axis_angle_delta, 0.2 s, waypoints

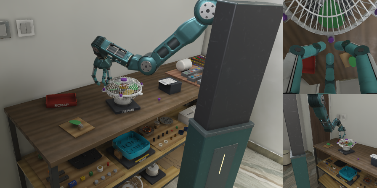R 480 314 994, 1 1 -100, -88 47 -1, 22, tips 0 -19 152, 17 10 152, -17 10 153. Base. Camera -706 627 1530, 81 -38 -44, -39 -92 7

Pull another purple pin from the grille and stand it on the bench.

position: -0.3 -0.1 -0.4; rotation: -0.31 0.64 -0.70 0.3; gripper: 2.1; thumb: 0.0 0.0 0.0; index: 0.0 0.0 0.0; middle: 0.0 0.0 0.0
base: 0.0 0.0 0.0
